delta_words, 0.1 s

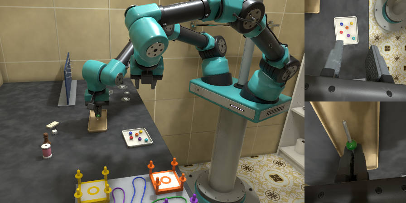R -211 473 960, -2 99 15, -99 0 -16, 2. L -13 265 765, -5 82 57, 100 0 8, 39. Camera 516, 1 40 92, 100 -4 0

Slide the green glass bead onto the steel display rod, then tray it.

R left 1 down 6 tipaway 0 close 2 L right 0
